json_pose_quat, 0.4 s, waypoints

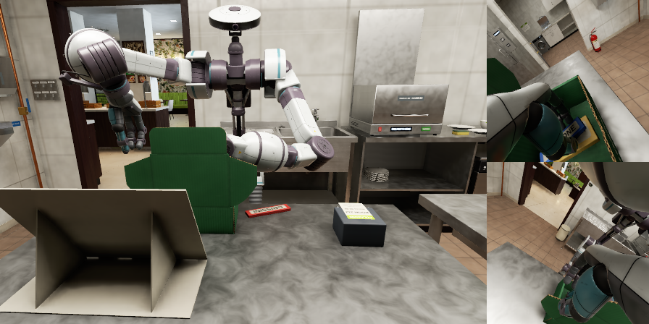R 680 -267 292, 1 0 -100, -100 -1 -1, 32, tips 21 32 153, 30 84 154, 5 84 154. L 580 -132 46, 1 1 -100, -16 99 0, 26, tips 22 -31 154, 30 -79 155, 6 -75 155. Base. Camera 1434 117 453, -96 -6 -27, -6 100 -1
{"right": {"position": [0.680, -0.267, 0.292], "rotation": [0.005, -0.709, 0.705, -0.003], "gripper": 0.032, "thumb": [0.021, 0.032, 0.153], "index": [0.030, 0.084, 0.154], "middle": [0.005, 0.084, 0.154]}, "left": {"position": [0.580, -0.132, 0.046], "rotation": [0.004, -0.081, 0.997, 0.003], "gripper": 0.026, "thumb": [0.022, -0.031, 0.154], "index": [0.030, -0.079, 0.155], "middle": [0.006, -0.075, 0.155]}, "base": [0.000, 0.000, 0.000]}

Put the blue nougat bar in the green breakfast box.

{"right": {"position": [0.679, -0.267, 0.292], "rotation": [0.004, -0.708, 0.707, -0.001]}, "left": {"position": [0.578, -0.129, 0.046], "rotation": [0.005, -0.082, 0.997, 0.005], "gripper": 0.029, "thumb": [0.022, -0.030, 0.154], "index": [0.030, -0.081, 0.155], "middle": [0.006, -0.077, 0.155]}}
